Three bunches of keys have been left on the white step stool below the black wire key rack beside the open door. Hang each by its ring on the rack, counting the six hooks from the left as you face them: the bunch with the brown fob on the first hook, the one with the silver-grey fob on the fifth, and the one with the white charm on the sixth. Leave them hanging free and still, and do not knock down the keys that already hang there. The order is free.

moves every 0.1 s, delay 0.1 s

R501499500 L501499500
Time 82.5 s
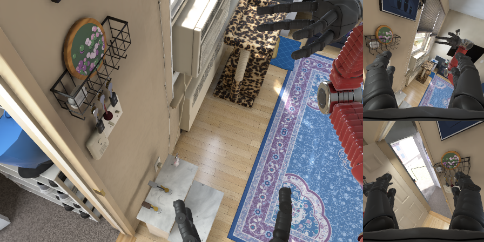C560 R544608364404507474479540589126t518426647i518574647m482574647r482426647e612685378 L514613280500507600596471502126t518574647i518426647m482426647r482574647e474672190

R500503501t500504500i500496500m500496500r500504500
R497509503501501499500t500507500i500493500m500493500r500507500
R493521508501502497500t500510500i500490500m500490500r500510500
R488534513502503494500t500510500i500490500m500490500r500510500
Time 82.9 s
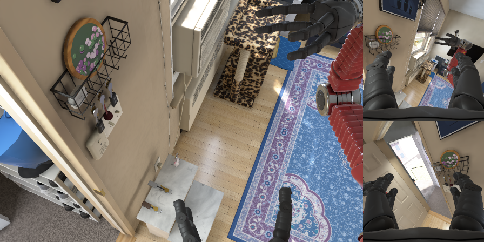C560 R543613365403509476481540590117t518433647i518566647m482566647r482434647e611688377 L514613280500507600596471502126t518574647i518426647m482426647r482574647e474672190

R485545516503504493500t500509500i500490500m500490500r500510500
R483550518503505493500t500507500i500490500m500490500r500511500
R482554520503506492500t500505500i500489500m500489500r500511500
R482554520503505491500t500505500i500489500m500489500r500511500
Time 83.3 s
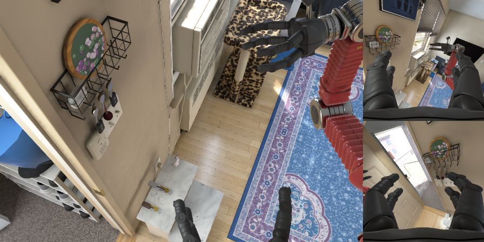C560 R535635374404520483491538592094t518444647i518554647m482554647r482447647e610701371 L514613280500507600596471502126t518574647i518426647m482426647r482574647e474672190

R482554518503505491500t500506500i500489500m500489500r500511500
R481554517503505492500t500507500i500489500m500489500r500511500e503526483
R478554512504505492500t500508500i500489500m500489500r500511500e502525483
R475553504503505492500t500509500i500489500m500489500r500511500e502522484
